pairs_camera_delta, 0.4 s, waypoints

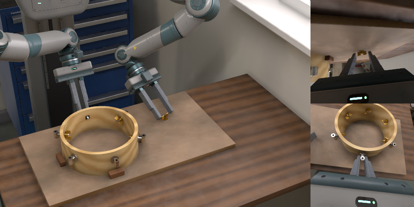R -251 27 1817, 24 97 7, -90 25 -36, 15. L 32 34 1876, 54 83 -16, 74 -38 55, 48. Camera 1152, 1 -82 -58

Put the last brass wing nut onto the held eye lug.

R: position x=+0 y=-1 z=+0 rotation rx=-0.1 ry=+0.1 rz=-0.1 grip=-15 | L: position x=+0 y=+0 z=+0 rotation rx=-0.1 ry=+0.2 rz=-0.3 grip=-23
